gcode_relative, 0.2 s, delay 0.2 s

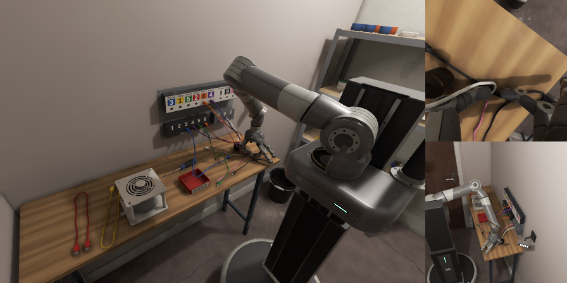R -158 -474 833, -3 6 -100, -47 88 7, 16, tips 0 -21 158, 30 125 156, 0 19 160, -30 123 159. Base. Camera 655 163 1562, -52 -66 -55, -81 58 7

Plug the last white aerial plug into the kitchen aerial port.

G91 G1 X0.0 Y0.0 Z0.0 A0.0 B0.0 C0.0 S4.1
M100 (thumb) 0.0 1.3 0.1
M100 (middle) 0.0 -2.6 0.1
